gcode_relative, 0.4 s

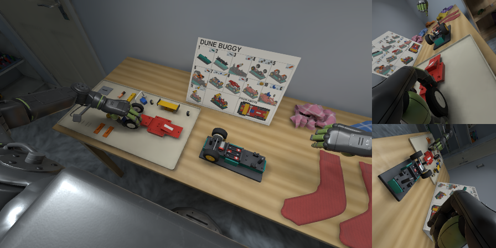R 475 -268 160, 43 17 -89, -7 99 15, 0, tips 21 44 80, 17 48 124, 6 43 75, -10 40 66, -22 39 60. L 381 411 40, 8 -28 -96, -30 91 -29, 59, tips 15 -9 124, 23 -83 125, 6 -83 126, -10 -40 66, -21 -39 60. Base. Head 22 55. Camera 89 28 625, 53 22 -82, 38 -93 0

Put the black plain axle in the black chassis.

T2 G91 G1 X0.0 Y0.0 Z0.0 A0.0 B0.0 C0.0 S41.8
T2 M100 (thumb) 0.9 -13.2 -1.0
T2 M100 (index) 0.1 2.6 -0.4
T2 M100 (middle) 0.0 5.5 -0.7
T2 M100 (ring) 0.1 -0.2 -1.7
T2 M100 (little) 0.3 -0.5 -2.5
